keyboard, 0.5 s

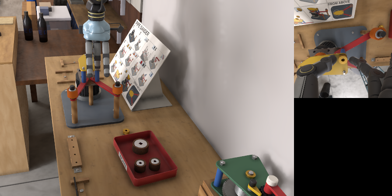R -159 528 1146, 1 100 0, 18 0 -98, 33, tips 0 -29 176, 30 123 158, 0 27 178, -30 124 158. Camera 1572, 4 51 86, 100 -7 0

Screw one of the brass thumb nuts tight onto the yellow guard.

> k1 q51 index 0 0 -1
